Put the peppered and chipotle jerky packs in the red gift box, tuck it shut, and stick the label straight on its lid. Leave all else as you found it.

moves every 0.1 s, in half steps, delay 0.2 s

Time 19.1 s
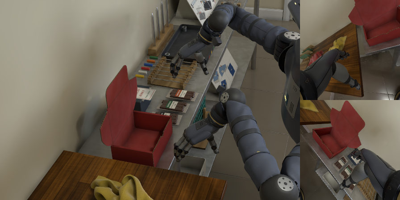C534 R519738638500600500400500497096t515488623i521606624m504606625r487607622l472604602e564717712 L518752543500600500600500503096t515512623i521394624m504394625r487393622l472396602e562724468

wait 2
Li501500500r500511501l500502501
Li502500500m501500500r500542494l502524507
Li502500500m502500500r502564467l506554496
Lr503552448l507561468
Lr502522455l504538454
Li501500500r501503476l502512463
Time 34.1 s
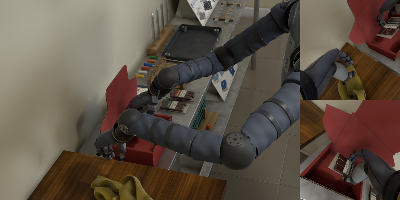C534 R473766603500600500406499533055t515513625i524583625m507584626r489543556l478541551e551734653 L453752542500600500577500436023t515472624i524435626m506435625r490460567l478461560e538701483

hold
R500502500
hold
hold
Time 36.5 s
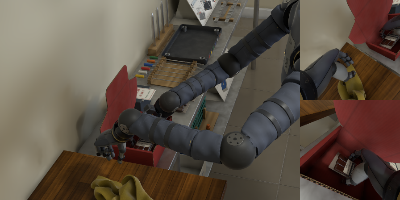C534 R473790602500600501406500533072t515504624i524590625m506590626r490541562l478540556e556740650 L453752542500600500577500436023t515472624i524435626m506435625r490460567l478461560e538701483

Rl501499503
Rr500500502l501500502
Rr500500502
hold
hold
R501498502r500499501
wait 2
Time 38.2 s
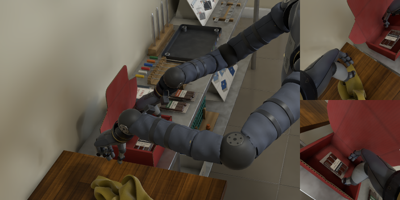C534 R480770615499600500400499510067t515506625i524588625m506588625r490540565l479539559e560737675 L453752542500600500577500436023t515472624i524435626m506435625r490460567l478461560e538701483

R549486600502446499500i500501500
R547494601500446497500i500499500m499500500
R547500601499446498500i500499500m500499500
R547504601499446498500
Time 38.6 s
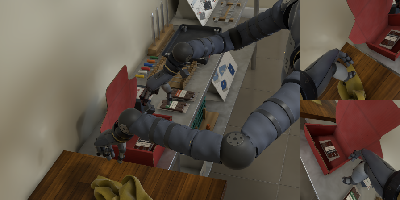C534 R490766636500600501405500470068t515506625i524589625m506589625r490540566l478539560e574731700 L453752542500600500577500436023t515472624i524435626m506435625r490460567l478461560e538701483

R546508602499448498500
R544512601499448498500
R544516604499448498500
R543522602497450500500
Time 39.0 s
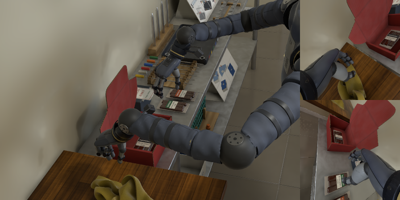C534 R501767658500600501424501435067t515506625i524588625m506588625r490540566l478539560e588722715 L453752542500600500577500436023t515472624i524435626m506435625r490460567l478461560e538701483

R540528592498456501500
R534528579500464500500
R520518546500478500500
hold
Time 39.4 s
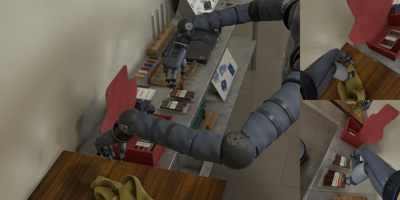C534 R510772679499600500452500412067t515506625i524588625m506588625r490540566l478539560e596718720 L453752542500600500577500436023t515472624i524435626m506435625r490460567l478461560e538701483

hold
hold
R501526502502500499500
R504550505
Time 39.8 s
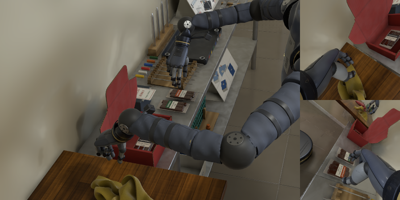C534 R512773682500600500457500410067t515506625i524588625m506588625r490540566l478539560e596718720 L453752542500600500577500436023t515472624i524435626m506435625r490460567l478461560e538701483

R505560503
R504558502
R500548500e495512491
R500536500
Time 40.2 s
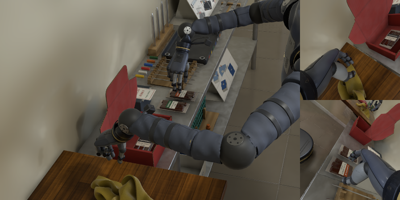C534 R513784683500600500457500409067t515506625i524588625m506588625r490540566l478539560e596722717 L453752542500600500577500436023t515472624i524435626m506435625r490460567l478461560e538701483

R500520500t500504500i500497500m500498500r500500499l501500499
R501510502t500509500i500495500m500495500r500500497l501500497
R501504502t500507500i500496500m500496500
Rt500498500i500501500m500500501r500500501l500500501
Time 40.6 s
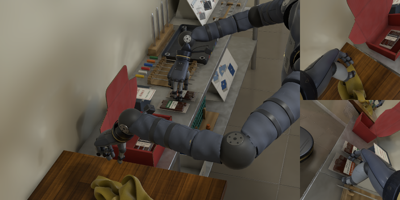C534 R513790683500600500457500409065t515507625i524587625m506587625r490540566l479539559e595724716 L453752542500600500577500436023t515472624i524435626m506435625r490460567l478461560e538701483

Rt500501500i500499500m500499500
Rt501507500i500496500m500496500r500500501l500500501
Rr500501498l500500498
Rr500500497
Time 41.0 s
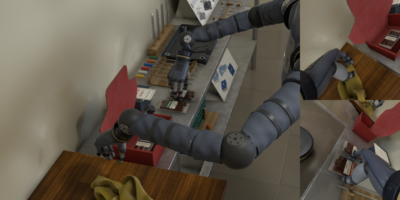C534 R513790683500600500457500410063t515509625i524586625m507587625r490540566l479539559e596724716 L453752542500600500577500436023t515472624i524435626m506435625r490460567l478461560e538701483

Rr500500497l501500497
Rr500500497
Rr500501498l500501498
R501500502
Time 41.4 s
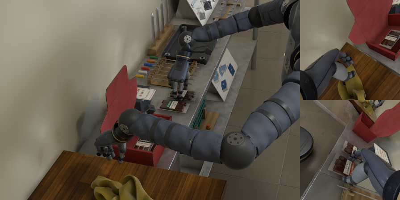C534 R513790683500600500457500410061t515510625i524585625m507586625r490540563l479539557e596724716 L454752542500600500577500436023t515472624i524435626m506435625r490460567l478461560e538701483

R501488502
R499470496500502500500
R491450471500518500500t500507499i499496500m500495499
R483438442500532500500t500508499i499495500r500501499
